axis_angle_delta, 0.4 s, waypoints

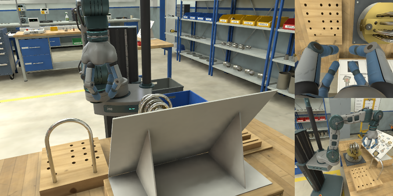R 540 43 303, -1 0 -100, 39 92 0, 42, tips 0 -31 157, 30 0 158, 0 30 157, -30 0 158. Base. Camera 1240 204 561, -93 -3 -37, -2 100 -2

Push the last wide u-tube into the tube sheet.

position: 8.0 -9.8 -1.9; rotation: 0.18 -0.82 -0.55 0.3; gripper: 4.1; thumb: 0.0 0.0 0.0; index: -0.1 0.0 0.0; middle: 0.0 0.0 0.0; ring: 0.0 0.0 0.0
base: 0.0 0.0 0.0
